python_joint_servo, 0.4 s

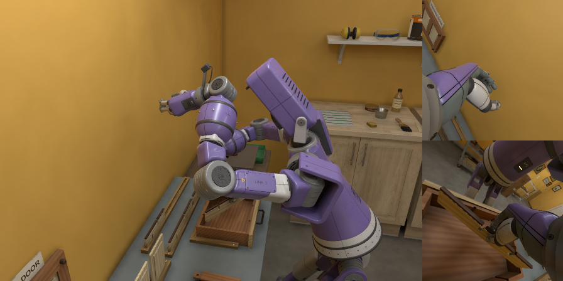R joints 91 52 -81 111 111 -82 -101, 351 -128 109, 8 15 -98, -88 47 0, 3, tips 17 39 125, 22 58 123, 5 57 124, -10 40 66. L joints 131 36 -52 110 -122 96 -27, 533 72 623, 67 -71 -20, -63 -69 35, 28, tips 15 -25 125, 24 -68 125, 7 -68 125, -10 -40 66. Torso joints 444. Base. Camera 120 1158 1005, 22 -88 -42, -97 -23 -1
right.servo_j([1.594, 0.914, -1.406, 1.939, 1.946, -1.429, -1.770])
right.gripper.move(0.003)
right.move_thumb(0.017, 0.039, 0.125)
right.move_index(0.022, 0.058, 0.123)
right.move_middle(0.005, 0.057, 0.124)
right.move_ring(-0.010, 0.040, 0.066)
left.servo_j([2.287, 0.635, -0.913, 1.927, -2.128, 1.678, -0.478])
left.gripper.move(0.028)
left.move_thumb(0.015, -0.025, 0.125)
left.move_index(0.024, -0.068, 0.125)
left.move_middle(0.007, -0.068, 0.125)
left.move_ring(-0.010, -0.040, 0.066)
torso.move(0.444)
base.move(0.000, 0.000, 0.000)

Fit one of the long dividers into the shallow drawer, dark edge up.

right.servo_j([1.615, 0.919, -1.385, 1.956, 1.972, -1.452, -1.745])
right.gripper.move(0.000)
right.move_thumb(0.017, 0.063, 0.115)
right.move_index(0.021, 0.050, 0.120)
right.move_middle(0.005, 0.047, 0.119)
left.move_index(0.024, -0.069, 0.125)
